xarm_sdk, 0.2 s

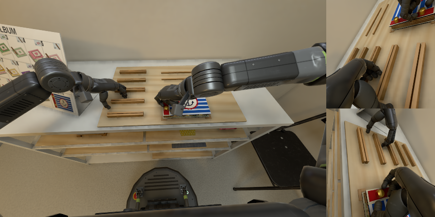R 398 -37 893, 0 -1 -100, 64 77 -1, 17, tips 17 24 106, 17 69 108, 7 44 68, -10 41 61, -21 39 56. L 460 187 883, 1 0 -100, -70 71 -1, 69, tips 15 -4 124, 20 -88 125, 5 -89 125, -13 -89 122, -27 -92 108. Base. Head -3 47. Camera 140 -4 1270, 57 -4 -82, -5 -100 1
right.set_servo_cartesian([398.4, -37.2, 893.2, -179.4, 0.4, 140.0])
right.set_gripper_position(155)
right.move_thumb(17.2, 24.1, 106.5)
right.move_index(17.0, 68.9, 107.6)
right.move_middle(6.7, 44.2, 68.0)
right.move_ring(-9.9, 41.4, 61.4)
right.move_little(-21.4, 39.1, 55.8)
left.set_servo_cartesian([460.2, 187.0, 882.8, -179.6, 0.1, -135.4])
left.set_gripper_position(613)
left.move_thumb(15.1, -4.4, 124.0)
left.move_index(20.5, -88.5, 125.4)
left.move_middle(4.7, -88.7, 124.7)
left.move_ring(-12.6, -89.5, 121.9)
left.move_little(-27.4, -91.6, 108.4)
base.move(0.0, 0.0, 0.0)
head.move(-3.1, 47.0)

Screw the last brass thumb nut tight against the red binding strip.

right.set_servo_cartesian([399.0, -35.7, 894.0, -179.7, 0.2, 159.5])
right.set_gripper_position(148)
right.move_thumb(17.3, 25.1, 106.4)
right.move_index(17.1, 69.3, 107.6)
right.move_middle(6.7, 44.2, 72.9)
right.move_ring(-9.9, 41.6, 63.7)
right.move_little(-21.4, 39.1, 57.6)
left.set_servo_cartesian([459.6, 187.4, 877.8, -179.9, 0.0, -135.4])
left.set_gripper_position(609)
left.move_thumb(15.8, -5.7, 124.2)
left.move_index(20.6, -87.8, 125.4)
left.move_middle(4.7, -88.9, 125.0)
left.move_ring(-12.6, -88.9, 121.8)
left.move_little(-27.5, -91.9, 108.5)
